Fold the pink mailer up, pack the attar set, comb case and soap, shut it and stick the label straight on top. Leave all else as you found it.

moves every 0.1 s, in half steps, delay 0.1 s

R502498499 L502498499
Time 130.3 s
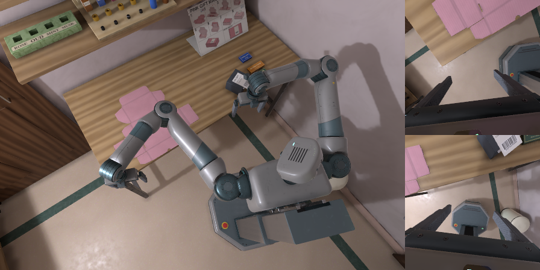C567 R563756391500600500598500521128e643700417 L419774302500600500598500521128e463724371

B501501504
B504505516
B508510532
B512515548
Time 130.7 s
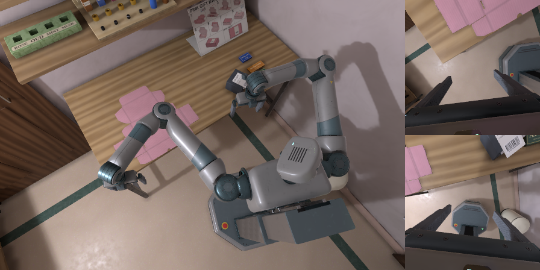C567 R559756391500600500597500524128e640700418 L418774297500600500597500524128e460724370

R497500497 B514519560
B516522568
B517524572
B517524573
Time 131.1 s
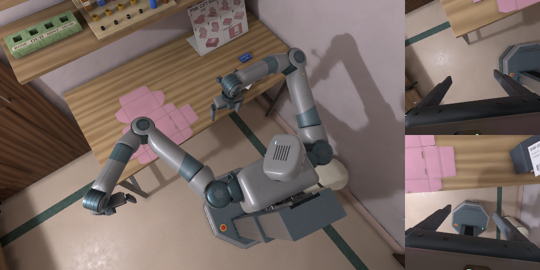C567 R531756387500600500591500541128e609700428 L408774270500600500591500541128e440724350

B516522569
B515519561
B512516550
B508511536
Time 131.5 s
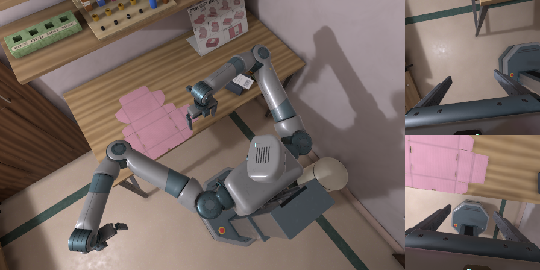C567 R502756377501600500582500557128e570700432 L404775239500600500582499557128e419724323

B504506519
hold
hold
hold
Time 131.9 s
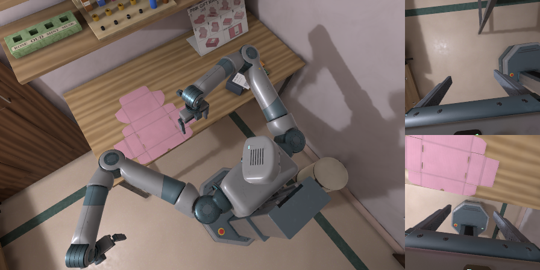C567 R496756374500600500579500561128e557700432 L405774231500600500579500561128e414724312

hold
L501500497
hold
hold
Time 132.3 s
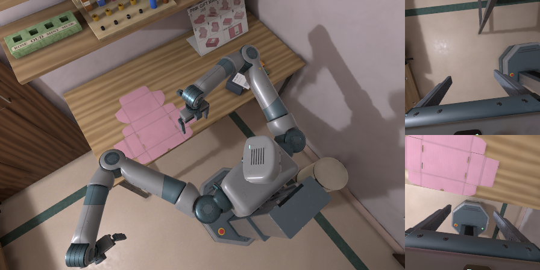C567 R496756374500600500579500561128e557700432 L404774231500600500579500561128e414724313

hold
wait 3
R500498500
R496500500499498503500
R488502499499496507500
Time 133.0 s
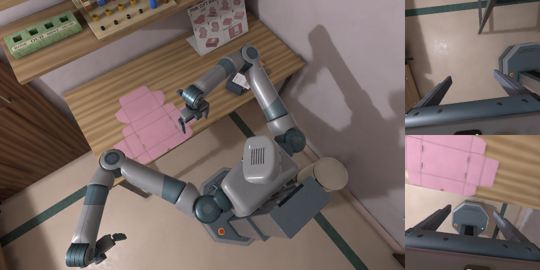C567 R496756374500600500579500561128e557700432 L405774231500600500579500561128e414724313

R479504498497494512500e504508505
R471504498497492517500e508508507
R460504499494490520500e508510507
R449504499494488525500e509514511
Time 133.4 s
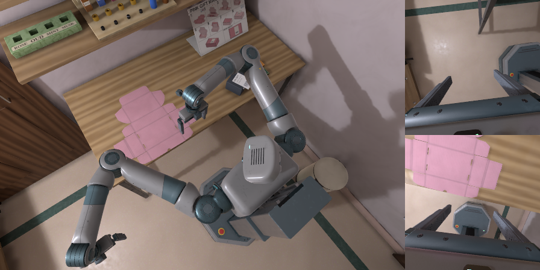C567 R493757374496600499577504563128e557701432 L405774231500600500579500561128e414724313

R441502501494486529500e512516512
R432500500494482536500e513522514
R424496502494480540500e516522515
R417490501497476546500e516524515
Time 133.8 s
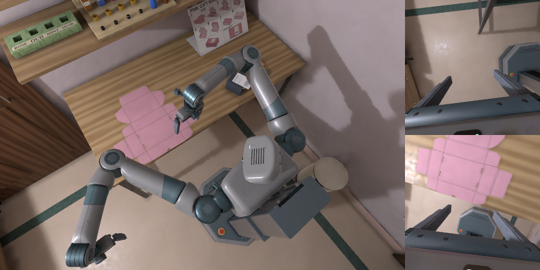C567 R484758374482598495571517568128e559703434 L405774231500600500579500561128e414724313

R409482504498474549500e518524516
R406474506501470555500e521526517
R404466506504468557500e524530520
R404456506507466563500e524532520
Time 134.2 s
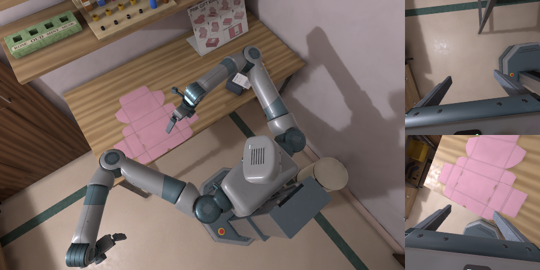C567 R470756374460591489555533577128e561706436 L405774231500600500579500561128e414724313

R406446506511462568500e527534521
R412436505517460571500e530536522
R418426502521458574500e532540523
R428418502529456577500e531540521
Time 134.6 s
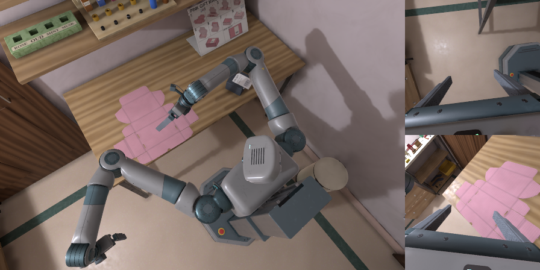C567 R455749376435574483526543586128e565710439 L405774231500600500579500561128e414724313

R439414497534454579500e530534517
R450414492543452579500e530530517
R464418483550450581500e525522513
R478426477558450579500e523520512
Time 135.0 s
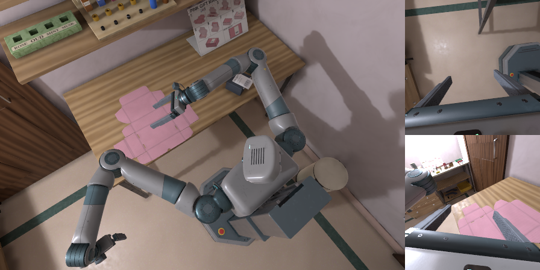C567 R444737376415547475489530595128e570715442 L405774231500600500579500561128e414724313

R494434468562448579500e523520512
R511442457568448581500e519516509
R528454446573446583500
R535474427579444583500
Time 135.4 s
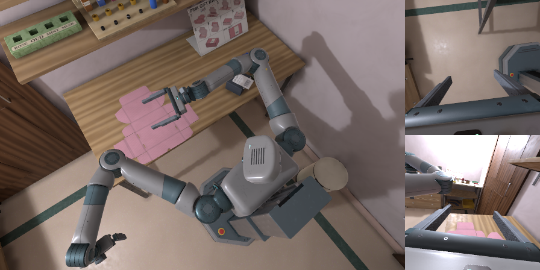C567 R441726371410520461459488590128e574717443 L405774231500600500579500561128e414724313

R536500409585444576500
R531526394587446570500
R533544388590446567500
R544544390593442574500e453482479
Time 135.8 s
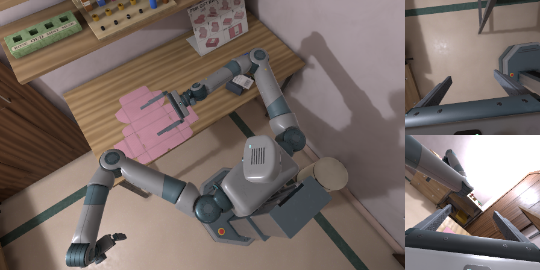C567 R446724359419506441452435559128e573716443 L405774231500600500579500561128e414724313

R562528399597436588500e463480482
R579514413599428598500e474482486
R592510432599424607500e482482489
R596518450597422607500e487482491
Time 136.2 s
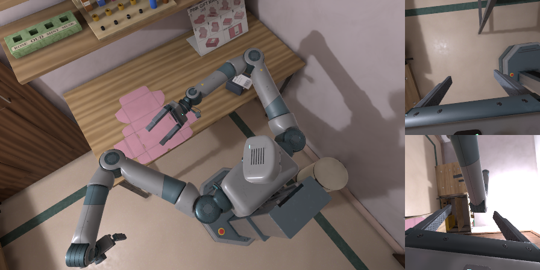C567 R453729343438511422479402504128e567713440 L405774231500600500579500561128e414724313

R594534470594422605500e490482492
R589552493591420599500e490482492
R581566514589420594500
R573574535585418586500
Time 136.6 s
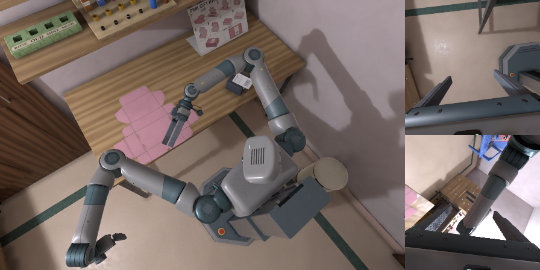C567 R467734337463527411541419458128e566710439 L405774231500600500579500561128e414724313

R564578554582420579500
R553578573581420571500
R544574588577422564500
R535568601576424556500e490486492
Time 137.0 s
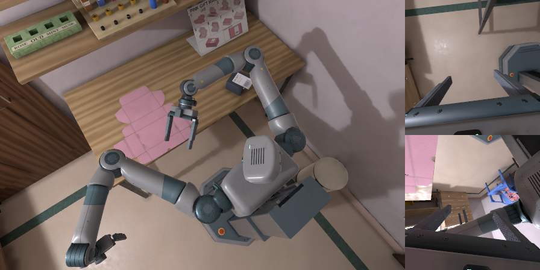C567 R477745343482555418586468460128e565708438 L405774231500600500579500561128e414724313

R529562608574428546500e490486492
R522552615570432538500e490488492
R516542618567436531500e490486492
R513530620562440525500e490488492
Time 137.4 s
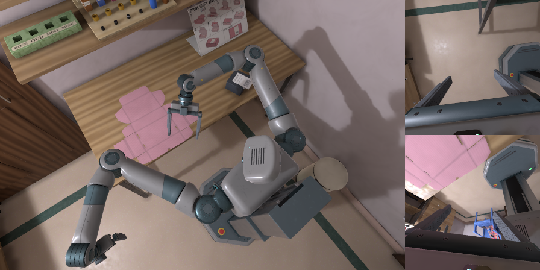C567 R482756359492579440600504492128e564706437 L405774231500600500579500561128e414724313

R511520616557446518500e490488492
R510510610552452514500e492488493
R510504603548456509500e492488493
R509498597545462506500e492490493
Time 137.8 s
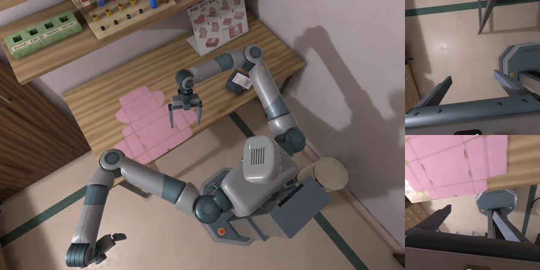C567 R484760377496594465596513525128e563704436 L405774231500600500579500561128e414724313

R507494587541466503500e490494493
R506490576536472501500e493494494
R506488567530476499500e493494494
R508490556523480498500e493492494
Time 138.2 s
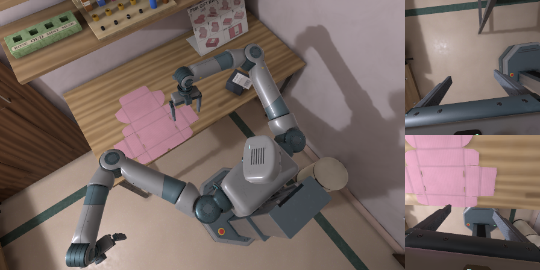C567 R484760391498599486589508546128e563702435 L405774231500600500579500561128e414724313

R507490545519484498500e497496497
R506492532515488500500e495500498
R505494520e495500498
hold
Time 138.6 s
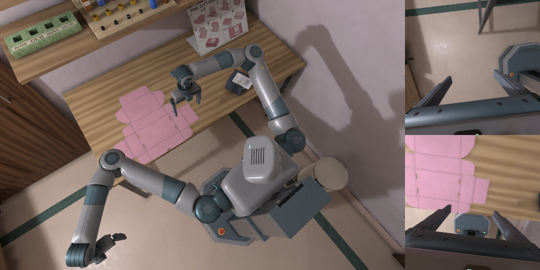C567 R485758399500600497584502555128e562701435 L405774231500600500579500561128e414724313

hold
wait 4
R504496500
R506496499
hold
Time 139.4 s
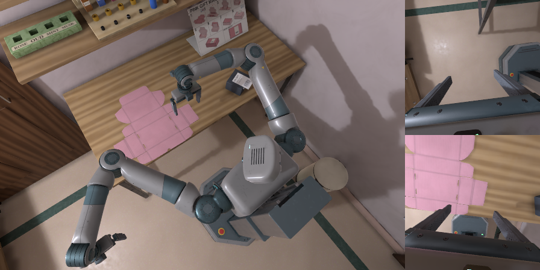C567 R485758400500600500583500556128e562701435 L405774231500600500579500561128e414724313

hold
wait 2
L504496498
L508490494497502499500
L518480485494502496500
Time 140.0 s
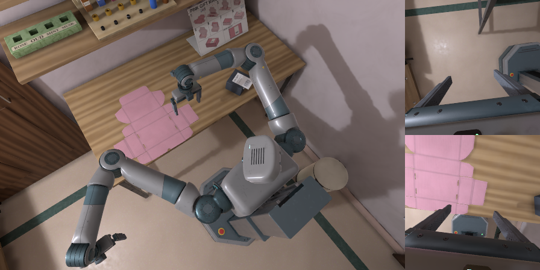C567 R486758400500600500583500556128e563701435 L405774231500600500579500561128e414724313

L530464473490506493500
L542446461486508489500e495500489
L557428452483510486500e492504482
L574410445478510481500e490506478
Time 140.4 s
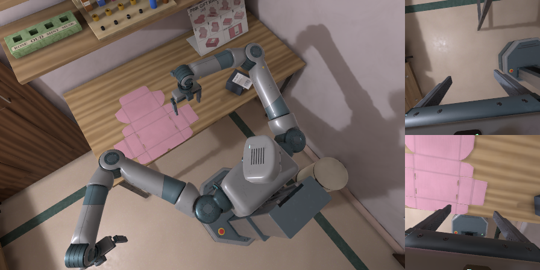C567 R486758400500600500583500556128e563701435 L408770228503600496580500559128e413723312

L590394442476512476500e489500472
L604376444473512470500e489498472
L618362451474510466500e488498468
L631348465474508461500e488500468
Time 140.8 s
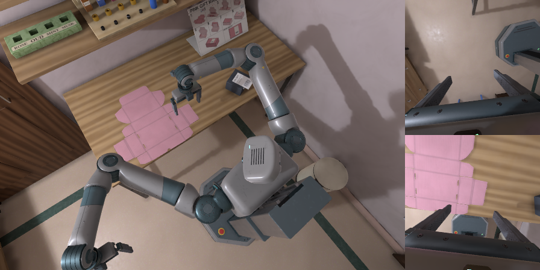C567 R486758400500600500583500556128e563701435 L420755219513598483584498554128e412723307

L641340482476504458500e487502466
L649336505477500455500e488504464
L653334527481496454500e488502459
L651338552486492454500e488506459
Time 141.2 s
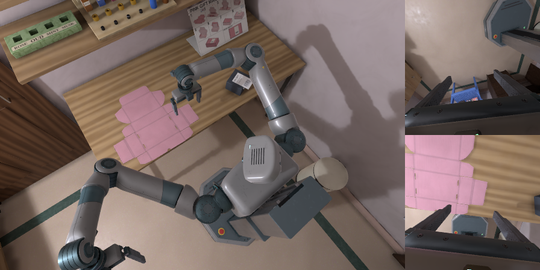C567 R486758400500600500583500556128e563701435 L440732215531590470585489552128e410721302

L647348576491488456500e488506459
L638360600494484459500e488510459
L626376616499480463500e488510459
L612394629500478467500e490510458
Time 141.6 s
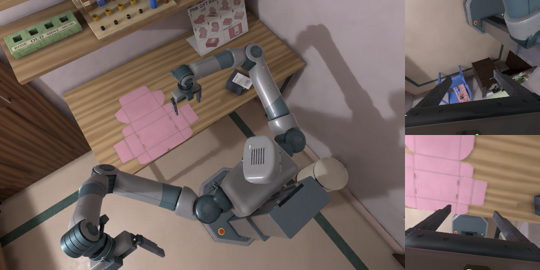C567 R486758400500600500583500556128e563701435 L462708224551579465578474557128e408721295

L597414636505478472500e492508462
L582432636507478477500e491512467
R502498499 L565448633507478481500e494510472
L552462624507478486500e493512470
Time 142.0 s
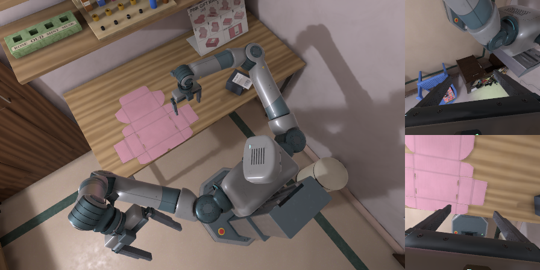C567 R486758400500600500583500556128e563701435 L477694243566570471567463564128e407721290

L539474610507480490500e494510472
L528484591507484492500e496508476
L521490570506488495500e497508484
L513494549505490498500e498506490
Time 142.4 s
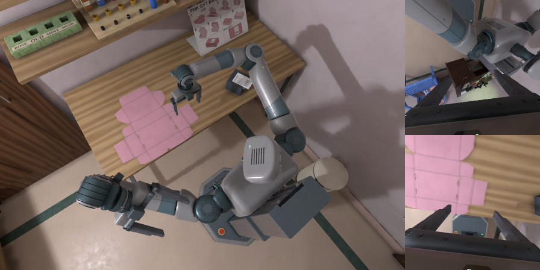C567 R486758400500600500583500556128e563701435 L484689261572566480559458569128e406722286

hold
hold
hold
hold
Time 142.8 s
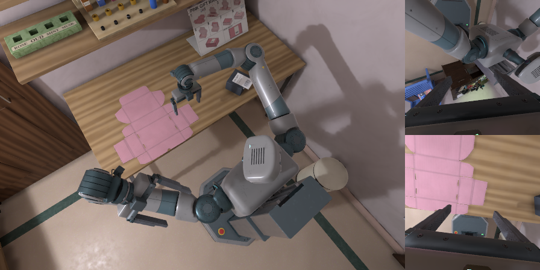C567 R486758400500600500583500556128e563701435 L485689267573566484555455570128e406722285

L504498500
hold
hold
L508496499
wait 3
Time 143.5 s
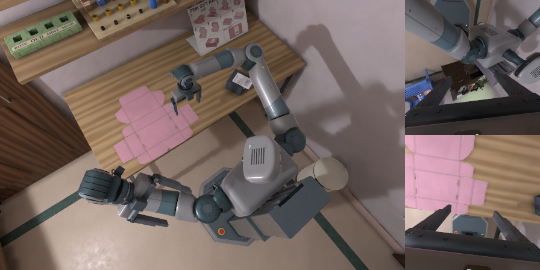C567 R486758400500600500583500556128e563701435 L486688267574566484555455570128e406721285

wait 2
L504498505
L506496513e499506503
L509494529501498497500e501504502
L511492548e500504500
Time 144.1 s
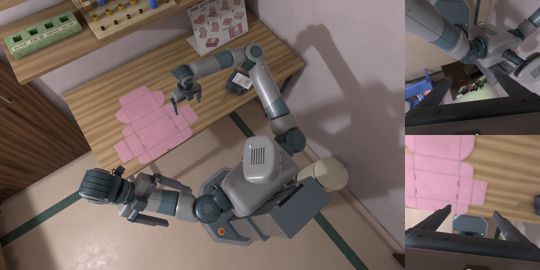C567 R486758400500600500583500556128e563701435 L486688267574566484555455570128e406721285

L514490569503494497500e500502500
L514490588505494498500e501500506
L516494607507490497500e501498502
L513502626508490499500e501498502
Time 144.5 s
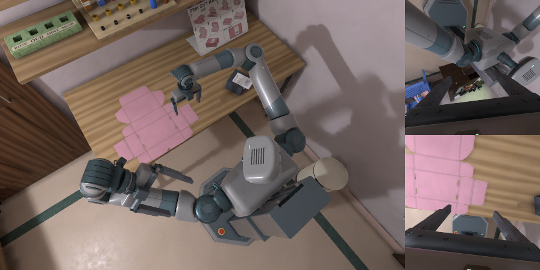C567 R486758400500600500583500556128e563701435 L487687276575565486553454571128e406721285

L510512643509488500500e501498502
L503524657509486505500e501496502
L495540667510486508500e501496502
L487556675512484512500e501498502
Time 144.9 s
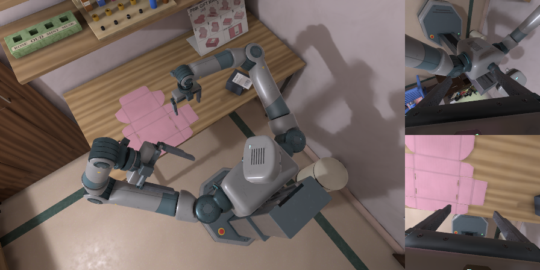C567 R486758400500600500583500556128e563701435 L489688297576565492549451572128e406720286

L476576678511484515500e500502500
L464594677511486519500e501500502
L453612671510488526500e499500498
L442628658510490531500e500500500
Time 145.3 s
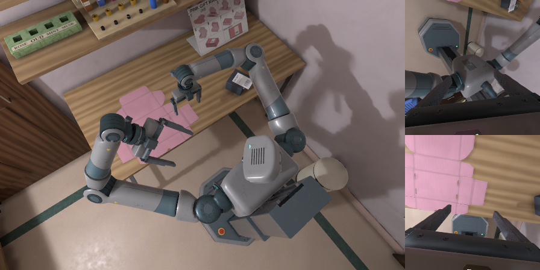C567 R486758400500600500583500556128e563701435 L486698324572570500548451573128e406720287

L431640643509492533500e500502500
L421648626506494537500e499504498
L413652608504498538500e499504498
L406652589500500539500e499504498
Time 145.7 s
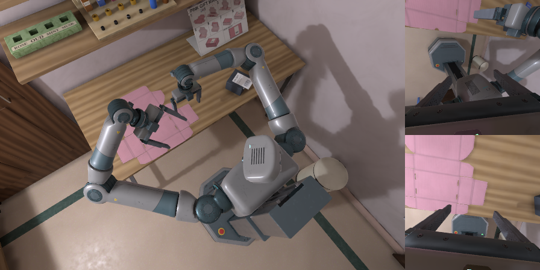C567 R486758400500600500583500556128e563701435 L477718347560580505552456573128e406720287

L406648569500504539500e500502500
L407640551498506538500e500502500
L411628536497508537500e500502500
L417614525495508533500e499504498
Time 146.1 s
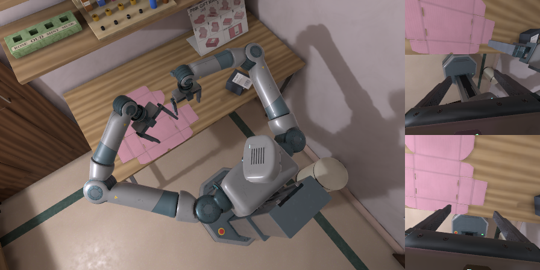C567 R486758400500600500583500556128e563701435 L463741359544590504561467572128e406720287

L425598514495508528500e500502500
L437580507496508524500e500502500
L452560502495506518500
L467540500497506512500
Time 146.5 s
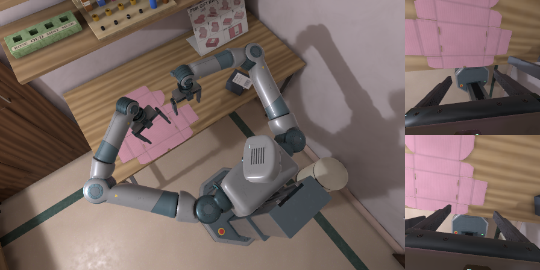C567 R486758400500600500583500556128e563701435 L450758363530595500569479569128e406721286

L482522499e501498502
L491510500e501496502
L497502499500500504500
hold
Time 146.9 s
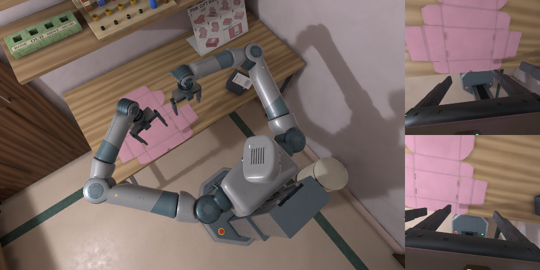C567 R486758400500600500583500556128e563701435 L446763363525597498571483568128e406721286

hold
L504498500500500500500
R503498501500500500476
R494510511 L496514511500504504500
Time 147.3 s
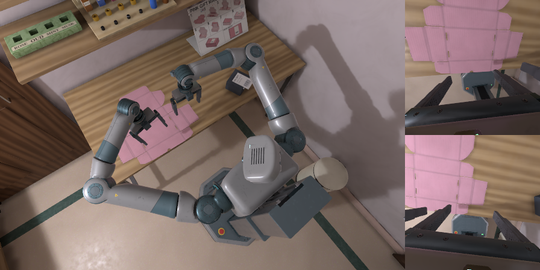C567 R486758400500600500583500556128e563701435 L446763363524597498572484568128e406720286

R479530531500500500460 L483540530502508514500
R464554556502500499468 L469570552504516524500
R451572575502500499460 L457594570505520531500
R444582585500500500468 L456610573506522532500
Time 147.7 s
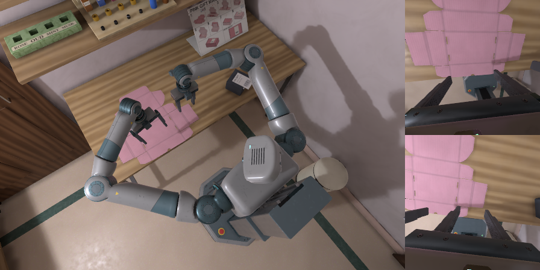C567 R483761404500600500583500556072e561704435 L444768366519598498574487565128e406722289

R441586588501500502463 L460620567505518531500
R441590588 L471616548506514524500
R442594586503500501490 L485604529e504548523
R449602576 L495578513e501534511
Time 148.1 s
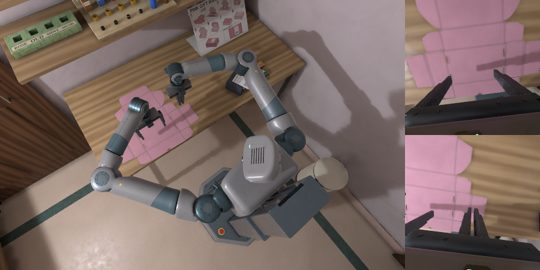C567 R474774417501600499583500556008e557713435 L437785377504600499582498557128e408729298

R460610562 L500546504502502504500
R473608543
R487598524
R494570511
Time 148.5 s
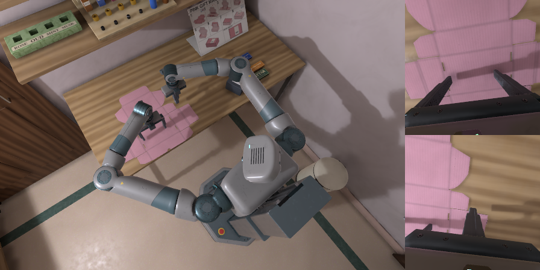C567 R467791427501600500583499556000e551723434 L436795378500600500583500556128e408733298

R499540503 L502498499
R503518501
hold
hold
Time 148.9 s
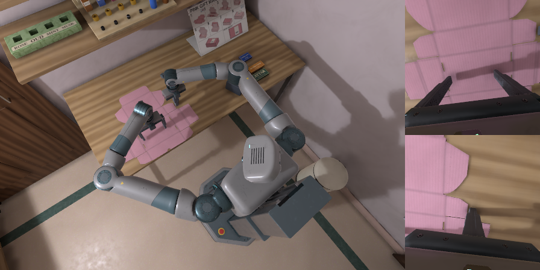C567 R466800429501600500583499556000e551728434 L436796378500600500583500555128e408733298

hold
hold
hold
L500498500
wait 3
L502500499
L502510499
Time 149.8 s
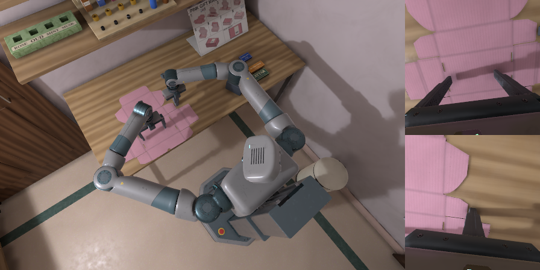C567 R466800429500600500583500556000e551728434 L436796378500600500583500556128e408733298

R502500499 L503524501
R498502496 L503536501501500502500
R492502493 L503540501
R490502492498502501500 L502530499
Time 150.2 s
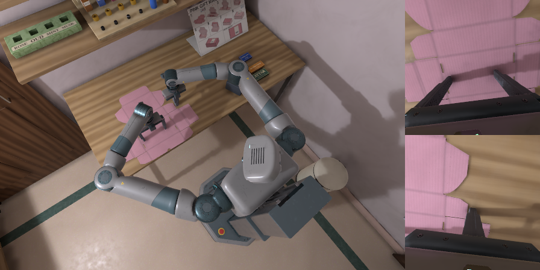C567 R466800429500600500583499556000e551728434 L436799378500600500583500556128e408734298

R487502491 L502526499
hold
R494500496500500500500
R495496498
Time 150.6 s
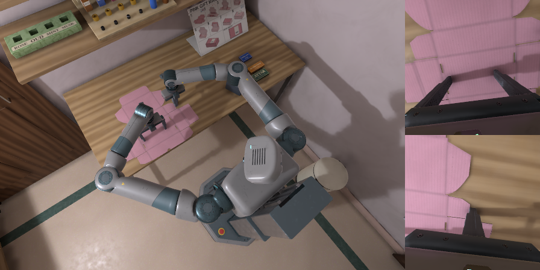C567 R465800428500600500584500555000e549729433 L436799378500600501583500556128e408735298

R495490498499498503500
R494484496492500512500
R493476494485500525500
R491474495480500529500
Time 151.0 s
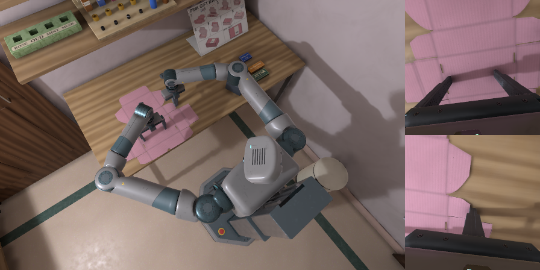C567 R465799428499600499583502555000e549728433 L436799378500600501583500556128e408735298

R490474493480500529500
R490478493482500528500
R487478491482500528500
R481476487479500531500
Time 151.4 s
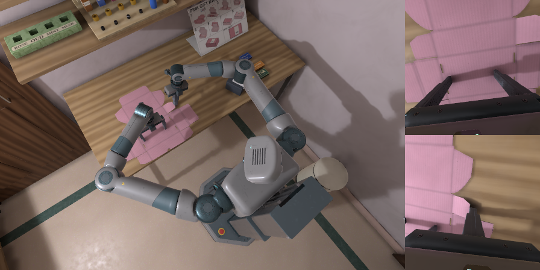C567 R464795427484598489582519554000e558731438 L436799378500600501583500556128e408735298

R470472478476500535500e547530521
R455472470480500529500e517518508
R442474460e483510492
R433482454492500510500e456500480
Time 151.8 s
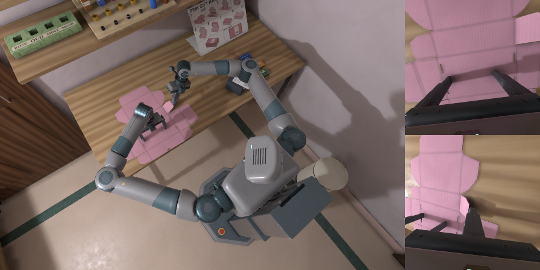C567 R460791425469593479577537551000e566734442 L436799378500600501583500556128e408735298

R434486457e449498475
R440494459499500503500e446500472
R442506460
R445520461
